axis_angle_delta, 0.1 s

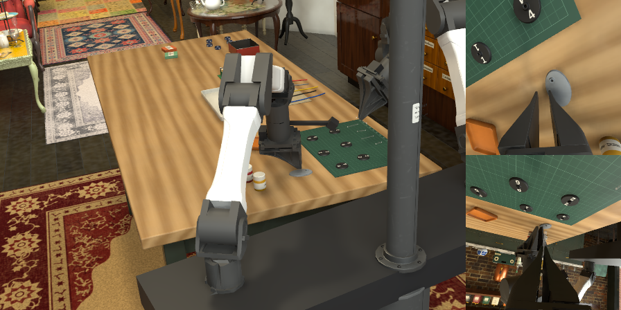R 437 -271 904, 3 80 -60, -99 -5 -11, 2. L 446 -82 820, 19 -12 -98, -82 53 -22, 15. Camera -771 611 1526, 83 -35 -43, -43 -90 -9

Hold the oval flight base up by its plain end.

right gripper: 0.0
left position: -0.3 0.1 1.3; rotation: 0.59 0.80 -0.10 3.5; gripper: 4.2
